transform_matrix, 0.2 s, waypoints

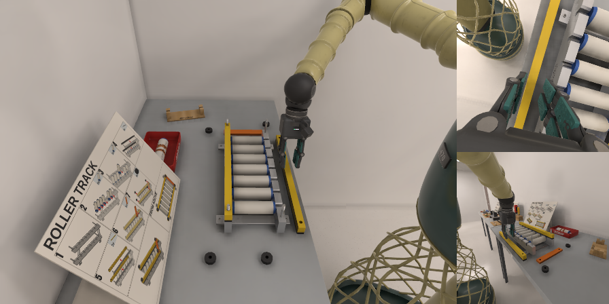R 516 -137 77, -6 20 -98, 93 36 1, 34. Base. Camera 467 578 665, 26 -73 -63, -93 -35 2
matrix: -0.354 0.933 -0.065 0.516 0.911 0.360 0.204 -0.137 0.214 0.013 -0.977 0.077; gripper: 0.034
base: 0.000 0.000 0.000

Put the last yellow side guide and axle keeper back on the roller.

matrix: -0.355 0.932 -0.069 0.513 0.910 0.362 0.201 -0.138 0.212 0.009 -0.977 0.062
base: 0.000 0.000 -0.001
